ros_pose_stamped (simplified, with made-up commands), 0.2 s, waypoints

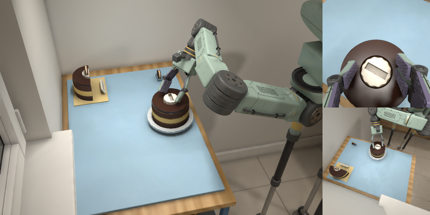R 617 -220 144, 54 30 -79, 49 -87 0, 66. Base. Camera 876 737 943, -17 -73 -66, -97 23 0
pose: {position: {x: 0.6170, y: -0.2203, z: 0.1436}, orientation: {x: -0.914, y: -0.240, z: -0.315, w: 0.082}}
gripper: {position: 0.0658}
base: {forward: 0.0000, left: 0.0000, turn_left: 0.000}

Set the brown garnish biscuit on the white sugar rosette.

pose: {position: {x: 0.6169, y: -0.2295, z: 0.1606}, orientation: {x: -0.912, y: -0.262, z: -0.306, w: 0.083}}
base: {forward: 0.0000, left: 0.0001, turn_left: 0.000}
